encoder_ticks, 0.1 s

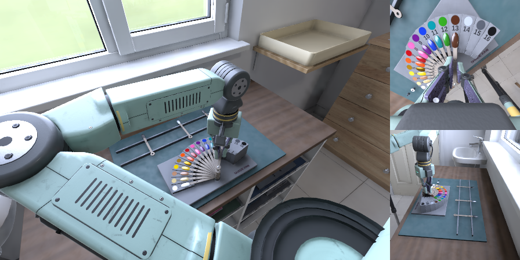R joints -40 104 83 133 75 86 136, 529 -167 98, 0 0 -100, -76 -65 0, 7. Torso joints 609. Base. Camera 273 91 546, 60 -38 -70, -57 -82 -3
1598,3235,2988,3557,2896,3022,3592,7,609,0,0,2048

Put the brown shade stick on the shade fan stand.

1600,3227,3006,3561,2914,3013,3589,0,609,0,0,2048
